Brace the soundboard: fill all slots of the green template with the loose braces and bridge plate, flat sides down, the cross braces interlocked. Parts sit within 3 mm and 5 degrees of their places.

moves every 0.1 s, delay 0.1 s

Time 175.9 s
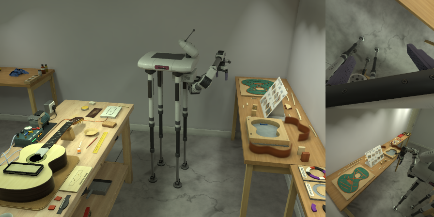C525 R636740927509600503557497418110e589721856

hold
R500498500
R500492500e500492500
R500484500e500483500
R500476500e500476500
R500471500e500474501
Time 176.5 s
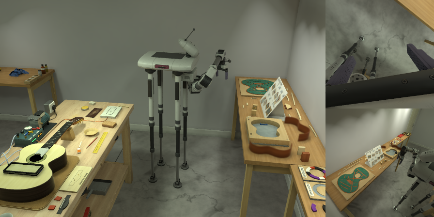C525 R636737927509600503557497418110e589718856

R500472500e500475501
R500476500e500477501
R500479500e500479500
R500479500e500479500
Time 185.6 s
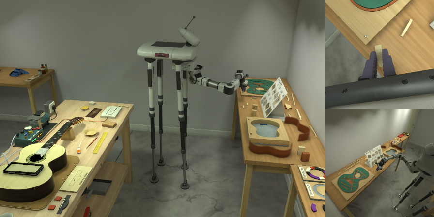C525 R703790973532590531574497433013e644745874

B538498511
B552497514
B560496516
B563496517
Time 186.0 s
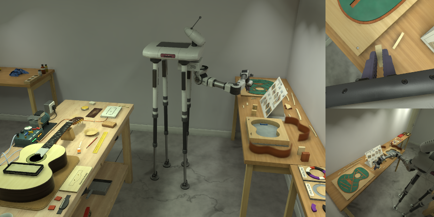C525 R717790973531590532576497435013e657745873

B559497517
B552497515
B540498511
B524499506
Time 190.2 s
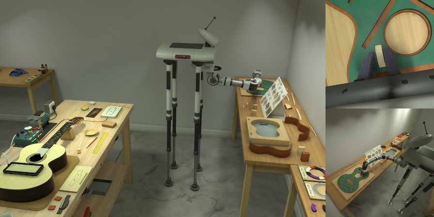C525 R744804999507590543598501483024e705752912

R496478492
R489477478
R482483463499499500500
R477491454e488501454
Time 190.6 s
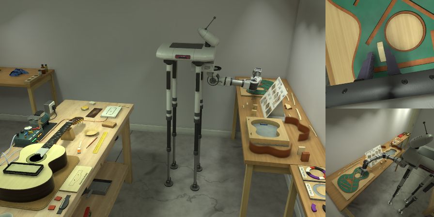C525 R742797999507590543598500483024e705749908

R474498449
R473502447500499501500
R473503446
R473504446499498501500
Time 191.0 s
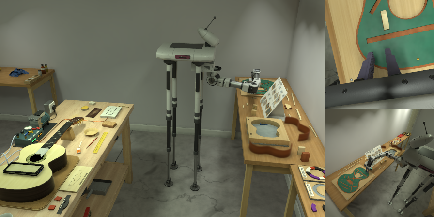C525 R733795998507590543599500484024e699750888

R473505447
R473506447499498501500
R473505447499497500500
R473501446499497500500
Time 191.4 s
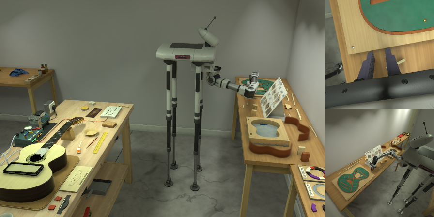C525 R722796977506590542599500486024e686752868

R473498446499497501500
R474497446499498501500e450502461
R474498446e447504466
R474498446499499500500e443505469
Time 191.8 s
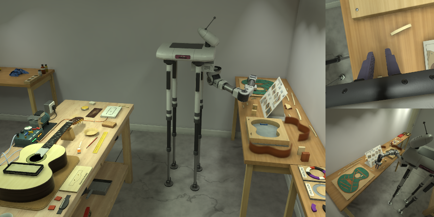C525 R712796956504591542599500489024e668752851

R474499446e440502472
R474500447e438501477
R476502449499499501500e439502481
R478502455
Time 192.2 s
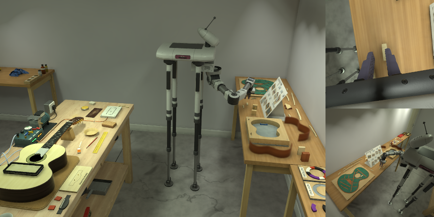C525 R701795934504591541599500490024e644754839

R482504464
R486506474500499500500
R492506484
R496504493
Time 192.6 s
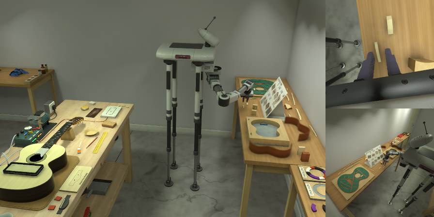C525 R694797919503591541600500491024e625755836

hold
hold
hold
R499506503
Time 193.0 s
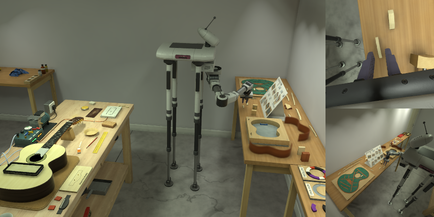C525 R693798918503591541600500492024e622756836

R498513506499501501500
R498521509
R499523510500501500500
R499521509
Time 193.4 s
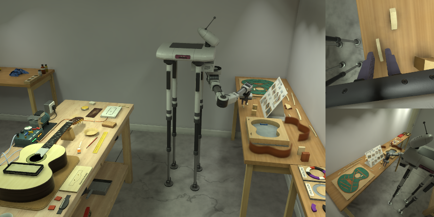C525 R692803920503591540600501491024e623757836

R500516507
R500509504
hold
hold
